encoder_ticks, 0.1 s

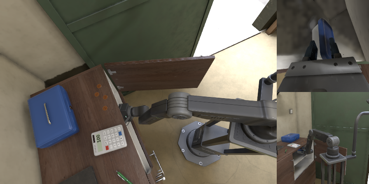R joints -14 80 79 -7 -57 -62, 630 123 69, 92 33 -22, 33 -33 88, 38. Camera 333 236 860, 24 -33 -91, -93 -35 -12
1893,2963,2950,1963,1397,1342,38

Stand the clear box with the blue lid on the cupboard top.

1892,2975,2920,1963,1415,1344,38
